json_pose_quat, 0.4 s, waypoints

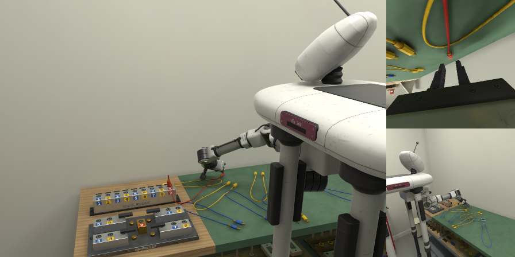R 941 44 50, 55 -54 -64, 70 71 0, 26. Base. Camera -588 589 774, 93 -24 -29, -26 -97 -2
{"arm": {"position": [0.941, 0.044, 0.050], "rotation": [0.395, 0.343, 0.837, -0.163], "gripper": 0.026}, "base": [0.000, 0.000, 0.000]}

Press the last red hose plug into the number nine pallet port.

{"arm": {"position": [0.963, 0.023, 0.015], "rotation": [0.396, 0.342, 0.836, -0.164]}}
